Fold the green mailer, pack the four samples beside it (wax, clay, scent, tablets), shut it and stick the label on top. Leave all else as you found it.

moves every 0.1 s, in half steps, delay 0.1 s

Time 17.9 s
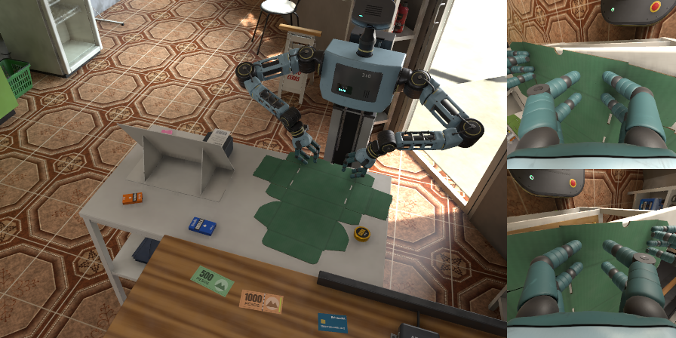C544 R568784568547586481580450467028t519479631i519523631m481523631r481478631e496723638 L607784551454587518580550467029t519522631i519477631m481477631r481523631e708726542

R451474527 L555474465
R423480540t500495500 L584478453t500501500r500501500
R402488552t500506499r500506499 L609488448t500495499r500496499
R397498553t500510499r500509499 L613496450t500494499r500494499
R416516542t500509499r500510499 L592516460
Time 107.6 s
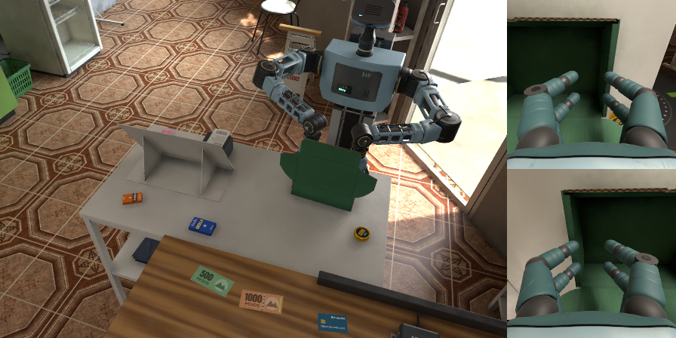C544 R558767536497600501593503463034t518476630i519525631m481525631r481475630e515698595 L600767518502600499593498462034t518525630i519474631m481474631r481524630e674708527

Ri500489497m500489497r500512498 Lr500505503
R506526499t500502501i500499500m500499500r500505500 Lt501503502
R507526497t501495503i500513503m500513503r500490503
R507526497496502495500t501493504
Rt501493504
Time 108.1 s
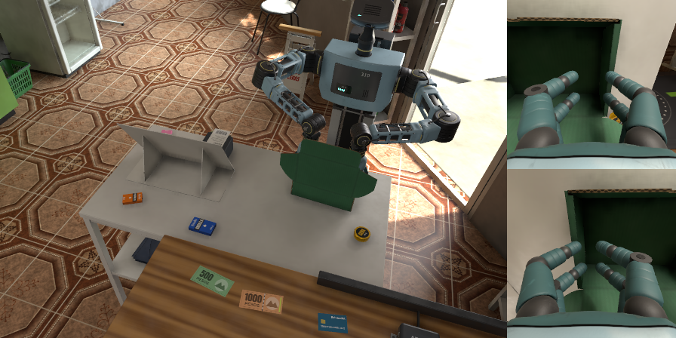C544 R557768536498600501593503463021t518478628i519516629m481516629r481483629e515698595 L600767518503600499593497462036t518526631i519474631m481474631r481526631e674708527

R503528499t501494504r500493501
Rt501494504r500493501
R498502496500500500500 L498502496500500500500r500505501
Rt501494504r500493501
R498504496
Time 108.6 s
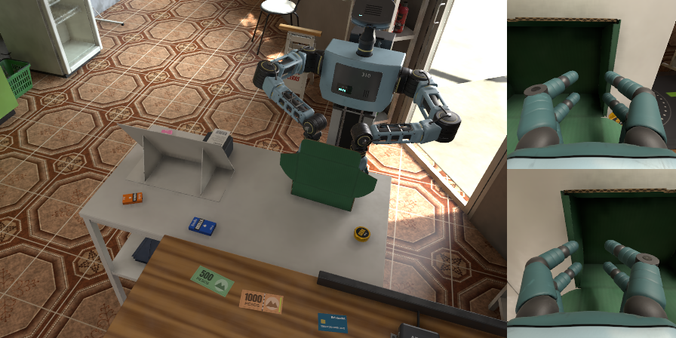C544 R558767536498600502593503463035t518474630i519526631m481526631r481476630e515698595 L600767518503600499593497462035t518525632i519474631m481474631r481525631e674708527

Rr500496501 Lt501503500r500501500
Rr500501500 Lt500502500r500498499
Lr500497499
R495518504496500495500t499496501r500503500 Lt499500499
R494534506494500494500 Lt499499499
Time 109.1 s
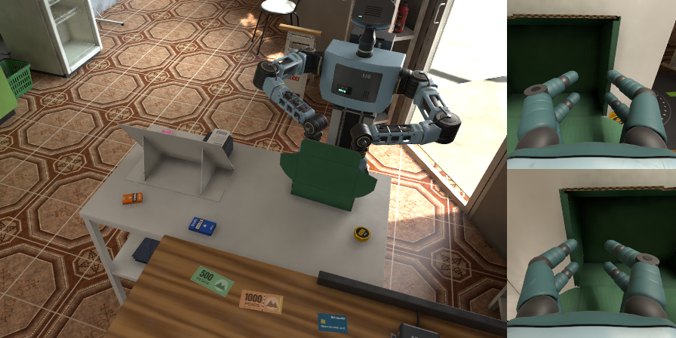C544 R558767535497600502593503462036t520473632i519526631m481526631r481472631e515698595 L600767518503600499593497462038t520528632i519474631m481474631r481528632e674708527

R494540506493500493500
R495542504t499496501 Lt500498500
L497504498
Lt500499500
hold
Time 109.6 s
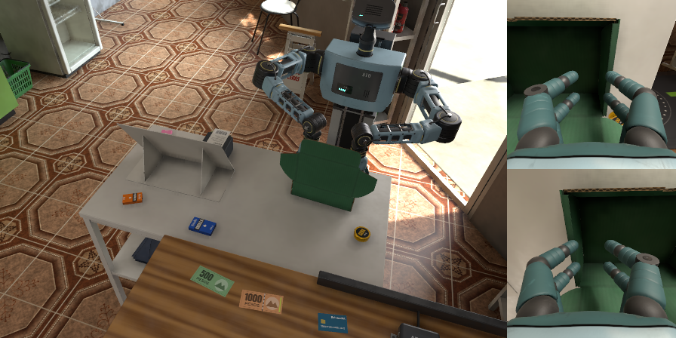C544 R558767535498600500593502462035t519475631i519526631m481526631r481475631e514698595 L600767518502600499593497462036t519526631i519474631m481474631r481527631e674708527

hold
R496534502r500499501 L496496499503500502500
R496530502 L494492498504500505500
R496526502 L493492500
R496522502 L492498502
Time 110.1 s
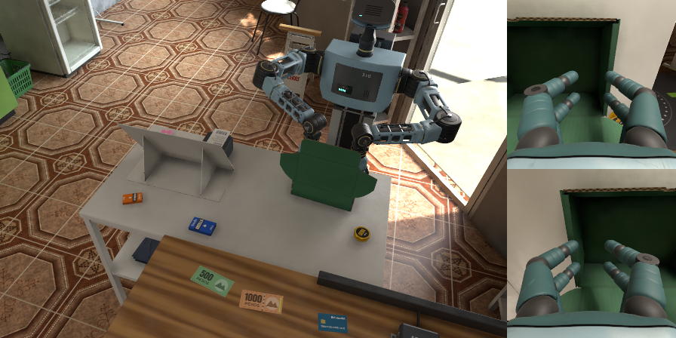C544 R558767535498600501593502462035t519475631i519526631m481526631r481475630e514698595 L600767518501600500593499462036t519526631i519474631m481474631r481527631e674708527

Rt499494502 L493510503
Rr500499501 L494520501
Rt499494502 L497528501
Rr500498501 L497532501
L498534499
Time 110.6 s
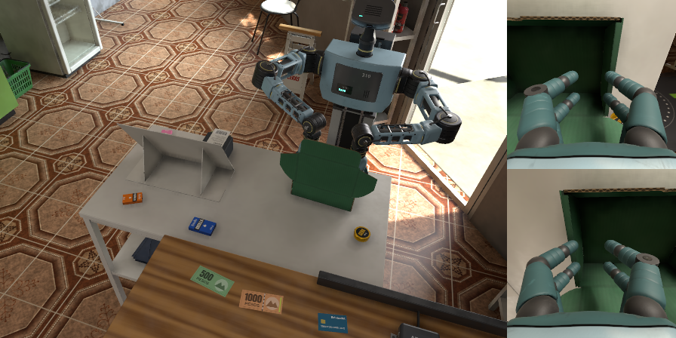C544 R558767536499600500593501462035t518474631i519526631m481526631r481474631e514699596 L599767518500600500593500462036t519526631i519474631m481474631r481526631e674709527

R496522499r500498501
hold
Rt501494502
Rt501494502
Rt501494502 Lt500502502
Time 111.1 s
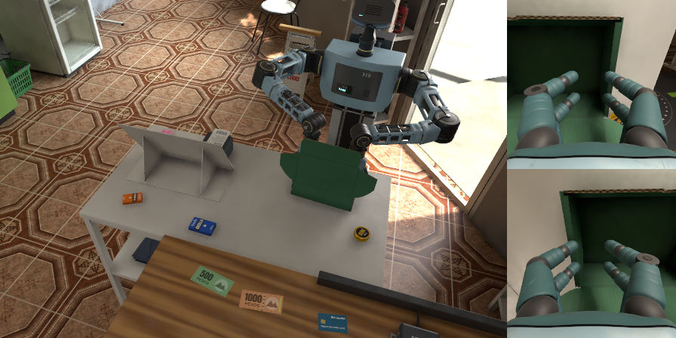C544 R558767536499600500593501462035t518474631i519526631m481526631r481474631e514699596 L599768518502600499593498462035t519525630i519474631m481474631r481525630e673709527

Rt501494502 Lr500501502
Rt501494503
R497512501 L498518499504502505500t500517502i500487500m500488500r500516502
R498490503498502496500r500498501 L498496499t499527501i500481500m500481500r500526501
R489466517498504496500t501493502 L506468494t499530500r500528500
R475440541r500501500e462468549 L521438487502502504500t500528498r500527499
R454430575t500500499r500501499e445462579 L553426478t500503499r500508499
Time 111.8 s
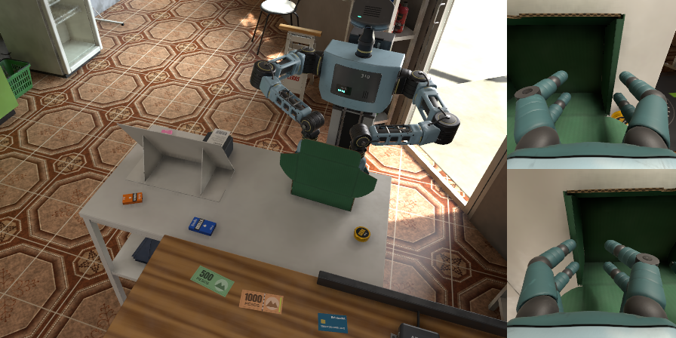C544 R556765536501600500592499461040t519469633i519526631m481526631r481472632e513698597 L599766517501600501592499461077t518551632i519458631m481458631r481547632e674709527

R433444614t499504498 L596450465499500502500t501492500r500496500
R415466638t499505498 L634482448r500492500e611492524
R406480644501502498500 L654504432t500494500r500493500e622500534
R404486647503502499500 L660512427501498498500e616502542
R404488647 L663514426501496498500e609504546
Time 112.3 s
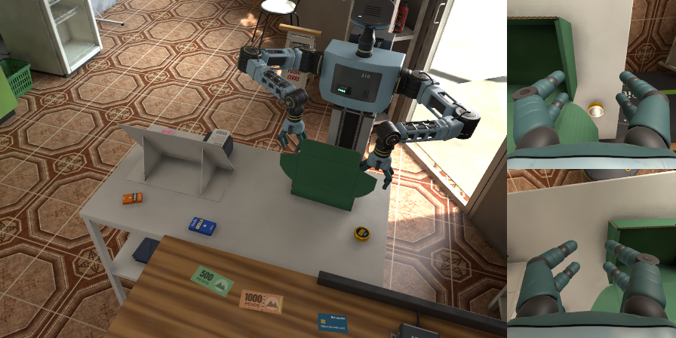C544 R541755559501600497592498460036t518473631i519526631m481526631r481474631e499694620 L620758508499600500592501461074t519546631i519455631m481455631r481546631e691705531

R404486650 L664512427e597504549
R404486650 L666512428e584504551
R404486650504502501500 L666512428499498497500e571504548
R404488647 L664512427499498497500e558502543
R420490622 L663512426499496497500e545500537
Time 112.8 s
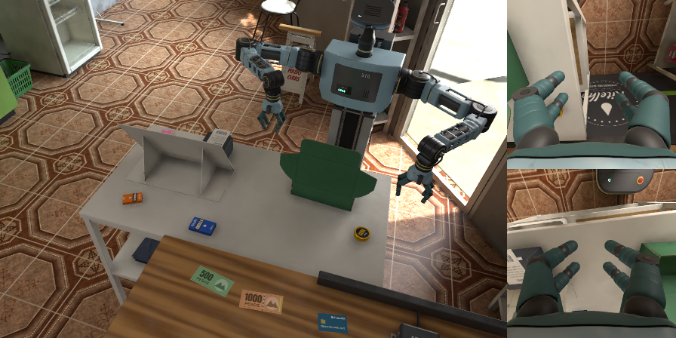C544 R521752588502600497591498460036t518473631i519526631m481526631r481474631e495702658 L653761493499600501593501463074t518545631i519455631m481455631r481545631e711706541

R451494580 L663512426
R479498539 L664512427
L666514426498498499500
R498502503502500501500 L638512438
L588508463
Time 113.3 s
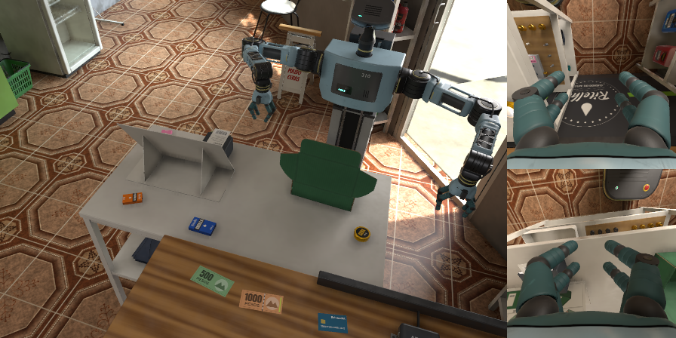C544 R513751601501600499591498459036t518473631i519526631m481526631r481474631e501709676 L686763478499600501594501465074t518545631i519455631m481455631r481545631e718706547

L541502486
hold
hold
hold
hold
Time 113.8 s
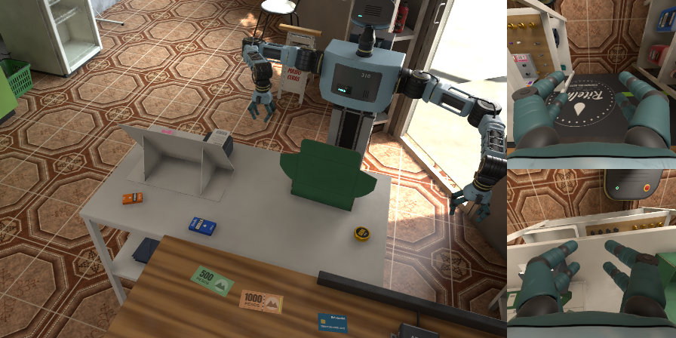C544 R513751601501600499591499459036t518473631i519526631m481526631r481474631e501709676 L694763475500600501594500465074t518545631i519455631m481455631r481545631e719707548

hold
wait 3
B499501498
B497504491
B494508481
R503498502 B490513469
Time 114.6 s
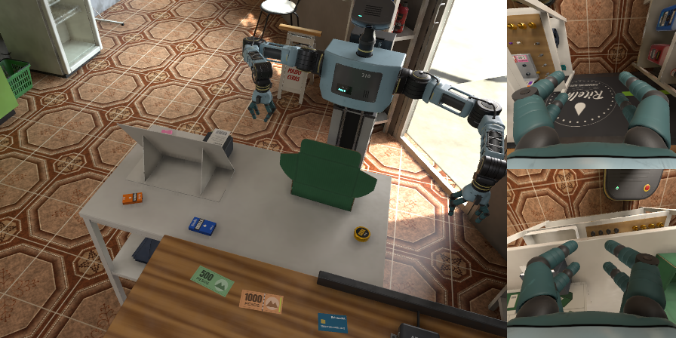C544 R513752603501600499591498458036t518473631i519526631m481526631r481474631e502709677 L692763474500600501593500463074t518545631i519455631m481455631r481545631e718707547

B487517459
B484521449
B482524441
B480528434
B478531428
